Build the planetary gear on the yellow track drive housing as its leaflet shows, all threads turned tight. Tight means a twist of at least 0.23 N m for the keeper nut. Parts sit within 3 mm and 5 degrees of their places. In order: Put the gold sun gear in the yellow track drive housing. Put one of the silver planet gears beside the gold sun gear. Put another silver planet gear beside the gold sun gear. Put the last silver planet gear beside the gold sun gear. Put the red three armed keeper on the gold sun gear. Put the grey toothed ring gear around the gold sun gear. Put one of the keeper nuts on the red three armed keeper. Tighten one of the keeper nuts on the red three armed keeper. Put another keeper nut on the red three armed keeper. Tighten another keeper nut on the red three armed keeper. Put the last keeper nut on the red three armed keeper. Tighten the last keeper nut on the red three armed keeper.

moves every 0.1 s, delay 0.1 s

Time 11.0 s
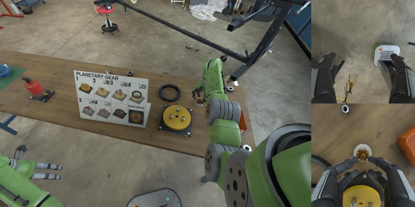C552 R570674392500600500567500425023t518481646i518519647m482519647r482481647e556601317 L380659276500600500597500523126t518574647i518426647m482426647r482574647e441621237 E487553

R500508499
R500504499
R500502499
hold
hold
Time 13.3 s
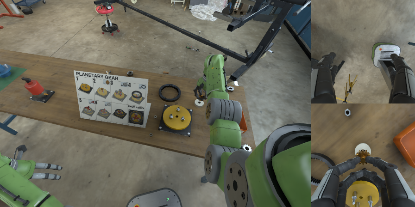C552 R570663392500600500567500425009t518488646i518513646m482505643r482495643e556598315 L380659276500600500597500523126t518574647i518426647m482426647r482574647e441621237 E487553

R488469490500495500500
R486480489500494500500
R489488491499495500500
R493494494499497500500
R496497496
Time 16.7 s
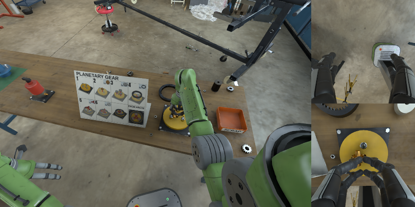C552 R531665362500600500597500478000t518491646i518507645m482508646r482492646e541605286 L380659276500600500597500523126t518574647i518426647m482426647r482574647e441621237 E487553

hold
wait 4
R498499498t500497500i500502500m500503500r500497500
R496499496t500491500i500508500m500508500r500492500
R495498496500499500500t500486500i500513500m500513500r500487500e499504498
R495498496t500483500i500517500m500517500r500483500e499507499 Le499500500
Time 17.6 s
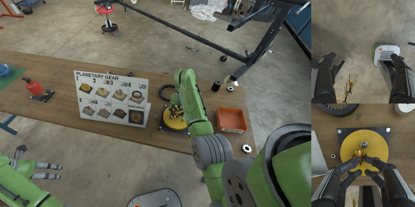C552 R530664362500600500597500478012t518485646i518513647m482514646r482486646e541606285 L380659276500600500597500523126t518574647i518426647m482426647r482574647e441621237 E487553

R495498496t500486500i500516500m500516500r500484500
R496499496t500491500
R496499496
R496499496500499500500
R497498497
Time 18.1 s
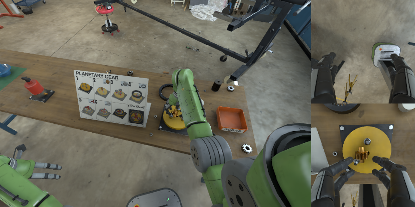C552 R527663360500600500598500478047t518469646i518531647m482531647r482469646e540606284 L380658276500600500597500523126t518574647i518426647m482426647r482574647e441620237 E487553

R498499497
R499499498
hold
hold
R501501499
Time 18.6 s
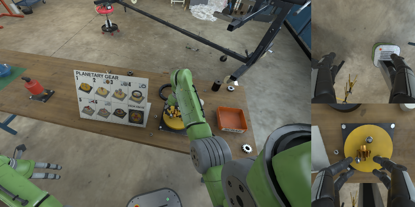C552 R526663359500600500598500479047t518469646i518531647m482532647r482468646e540606284 L380658276500600500597500523126t518574647i518426647m482426647r482574647e441620237 E487553

R501505499
R501509499
R501511499
R501512499
R500512499
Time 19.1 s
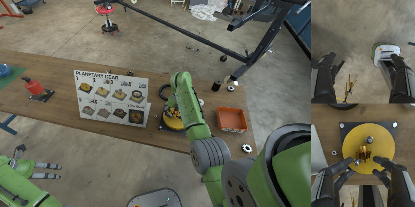C552 R526668359500600500598500479047t518469646i518532647m482532647r482468646e540608284 L380658276500600500597500523126t518574647i518426647m482426647r482574647e441620237 E487553

R500511499
R501509499
R501507499
R500505499
R500503500
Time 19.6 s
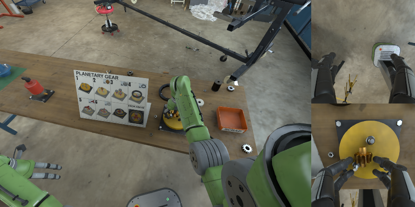C552 R526672359500600500598500479047t518469646i518532647m482532647r482468646e540610283 L380658276500600500597500523126t518574647i518426647m482426647r482574647e441620237 E487553

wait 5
R501499499
hold
R501500499
R501500499
hold
Rt500502500i500497500m500497500r500502500
Rt500505500i500495500m500495500r500505500
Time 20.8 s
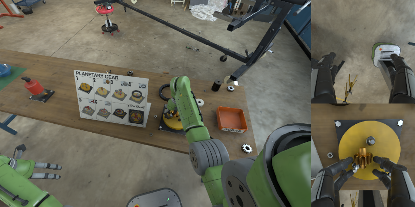C552 R527673359500600500598500479047t518469646i518531647m482532647r482468646e540611283 L380658276500600500597500523126t518574647i518426647m482426647r482574647e441620237 E487553

hold
Rt500505500i500495500m500495500r500505500
Rt500505500i500495500m500495500r500505500
Ri500495500m500495500r500505500
Rt500502499i500496499m500497499r500503499
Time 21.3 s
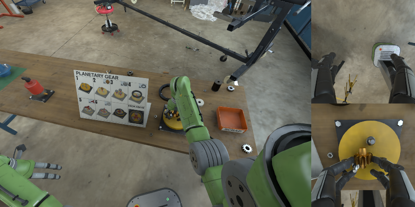C552 R527673359500600500598500479035t518475647i518526647m482524646r482476646e540611283 L380658276500600500597500523126t518574647i518426647m482426647r482574647e442620237 E487553

Rt500507497i500489496m500491497r500509497
Rt500512496i500481494m500485495r500515495
Rt500514495i500480493m500484494r500516494
R501498499t500515496i500479493m500487496r500513496
R500492499t500515496m500493498r500507498
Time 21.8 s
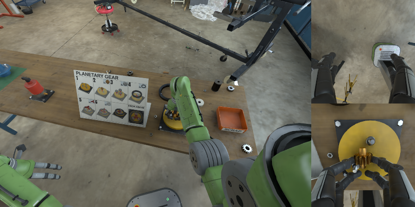C552 R527673359500600500598500479032t518476646i518524646m482507641r482492641e540611283 L380658276500600500597500523126t518574647i518426647m482426647r482574647e441620237 E487553

R500485499t500514496m500498500r500502500e500500501
R500481500t500512497i500482495m500501501r500499501
R501481499t500509497i500486496m500505502r500495502
R501480499t500507498i500489497m500507503r500492503
R501482497t500505499i500492498m500509503r500491503
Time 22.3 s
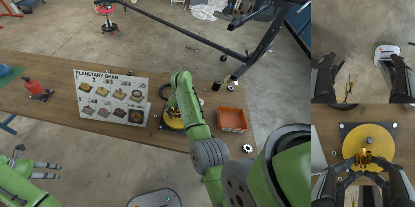C552 R527664359500600500598500479032t518476646i518524647m482510643r482489643e540608283 L380657276500600500597500523126t518574647i518426647m482426647r482574647e441620237 E487553

R501487490t500504499i500493498m500508502r500492502
R502493481
R502497475500501500500t500506498i500492498m500502500r500499500
R502499474t500509498i500488497m500496499r500504499
R502503476t500512496i500484495m500491497r500509497
